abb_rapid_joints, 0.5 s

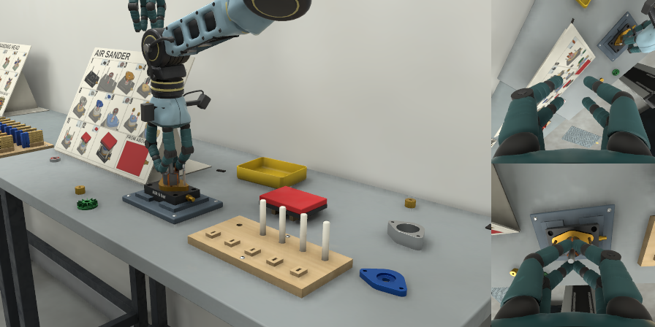R joints 64 19 -107 101 -122 69 7, 330 -1 965, 1 5 -100, -10 -99 -6, 0, tips 19 -8 130, 19 6 131, -19 5 130, -19 -6 130. L joints 101 54 -100 112 -85 87 -82, 442 202 1215, 0 0 -100, -76 -65 0, 28, tips 18 22 131, 19 -22 131, -19 -22 131, -19 22 131. Torso joints 932. Base. Camera -238 -785 1258, 67 68 -29, 71 -70 -1
T_ROB_R: MoveAbsJ [63.5,18.9,-106.8,101.1,-121.8,68.9,6.8], vmax, fine, tool0;
T_ROB_R: g_MoveTo 0.0;
T_ROB_R: Set_thumb [18.8,-7.8,130.0];
T_ROB_R: Set_index [18.6,6.0,130.8];
T_ROB_R: Set_middle [-18.6,5.2,130.4];
T_ROB_R: Set_ring [-18.6,-5.7,130.5];
T_ROB_L: MoveAbsJ [100.9,54.2,-99.5,112.3,-84.7,86.8,-82.4], vmax, fine, tool0;
T_ROB_L: g_MoveTo 28.3;
T_ROB_L: Set_thumb [18.5,22.3,131.0];
T_ROB_L: Set_index [18.6,-22.2,131.4];
T_ROB_L: Set_middle [-18.6,-22.5,131.2];
T_ROB_L: Set_ring [-18.6,22.4,131.2];
Set_torso [932.0];
Set_base [0.0,0.0,0.0];

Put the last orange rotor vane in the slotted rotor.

T_ROB_R: MoveAbsJ [63.2,18.8,-106.9,100.9,-122.1,68.6,6.9], vmax, fine, tool0;
T_ROB_R: Set_thumb [18.8,0.9,126.1];
T_ROB_R: Set_index [18.6,-10.0,122.6];
T_ROB_R: Set_middle [-18.6,-8.9,123.1];
T_ROB_R: Set_ring [-18.6,8.9,123.3];
T_ROB_L: g_MoveTo 28.4;
T_ROB_L: Set_thumb [18.5,21.7,130.4];
T_ROB_L: Set_index [18.6,-21.8,130.8];
T_ROB_L: Set_middle [-18.6,-22.6,131.0];
T_ROB_L: Set_ring [-18.6,22.6,131.0];
Set_base [-0.1,0.0,0.0];
